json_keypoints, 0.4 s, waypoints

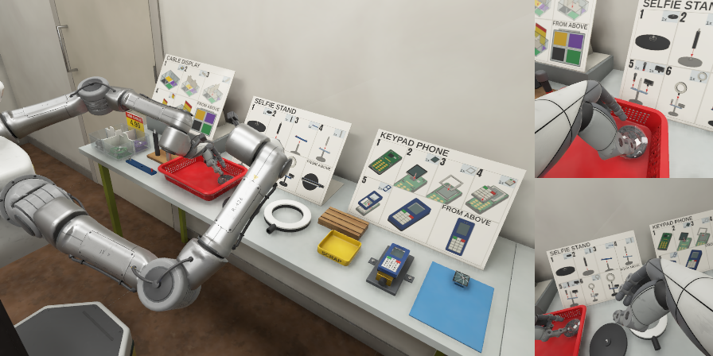R 533 -533 239, 31 64 -71, 90 -44 0, 16, tips 16 35 134, 26 67 135, 7 67 135, -11 43 71. L 651 -284 61, 35 -50 -79, -82 -57 0, 22, tips 14 -24 134, 16 -77 136, 7 -47 80, -11 -43 71. Base. Camera -169 -1055 705, 70 48 -52, 59 -80 5
{"right": {"points": [495.6, -609.5, 323.5, 516.8, -525.3, 238.8, 549.0, -541.0, 238.8], "thumb": [15.9, 34.7, 134.3], "index": [25.9, 66.6, 135.3], "middle": [7.1, 66.7, 135.4], "ring": [-10.5, 43.1, 71.0]}, "left": {"points": [608.9, -223.5, 155.6, 633.9, -295.6, 60.7, 668.0, -271.8, 60.6], "thumb": [14.2, -24.3, 134.3], "index": [16.4, -77.1, 135.7], "middle": [7.1, -47.3, 79.7], "ring": [-10.9, -43.4, 71.4]}, "base": [0.0, 0.0, 0.000]}

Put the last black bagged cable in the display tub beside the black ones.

{"right": {"points": [495.7, -609.4, 322.8, 516.2, -525.0, 238.1, 548.4, -540.3, 238.2], "thumb": [15.9, 34.6, 134.3], "index": [26.0, 65.9, 135.3], "ring": [-10.5, 43.0, 71.1]}, "left": {"points": [616.1, -240.8, 113.7, 641.6, -312.5, 18.7, 675.2, -288.6, 18.6], "thumb": [14.4, -24.6, 134.4], "index": [16.3, -77.2, 135.7], "ring": [-10.9, -43.4, 71.5]}, "base": [-0.1, 0.7, 0.000]}
